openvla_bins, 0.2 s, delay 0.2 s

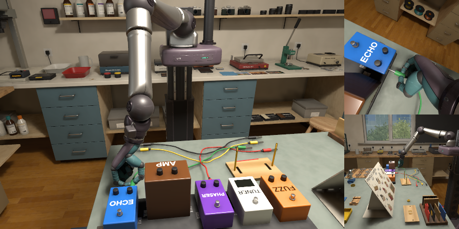R -114 214 660, 39 91 14, -92 39 8, 1, tips 18 35 106, 19 57 108, 6 45 63, -10 43 56, -22 42 51. Base. Camera 499, -1 -91 -41

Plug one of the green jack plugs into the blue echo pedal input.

129 130 122 128 128 128 0 128 128 128 128 128 128 128 128 128 128 128 128 128 128 128 128 128 128
